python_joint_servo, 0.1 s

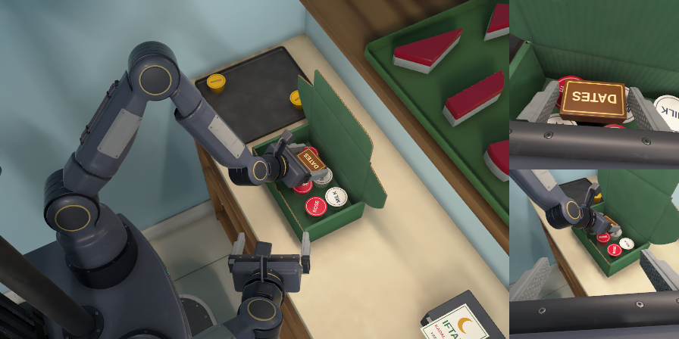R joints -3 -8 -2 128 53 39 75, 389 -97 286, 47 72 -50, 87 -49 10, 110. L joints -6 49 6 108 43 -44 135, 613 143 63, 81 12 -57, 15 -99 0, 83. Torso joints 521. Base. Camera 230 -465 1194, 18 49 -85, 90 -44 -6
right.servo_j([-0.057, -0.137, -0.038, 2.242, 0.919, 0.672, 1.303])
right.gripper.move(0.110)
left.servo_j([-0.098, 0.861, 0.101, 1.887, 0.748, -0.774, 2.361])
left.gripper.move(0.083)
torso.move(0.521)
base.move(0.000, 0.000, 0.000)

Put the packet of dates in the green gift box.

left.servo_j([-0.097, 0.860, 0.101, 1.888, 0.748, -0.773, 2.360])
left.gripper.move(0.088)
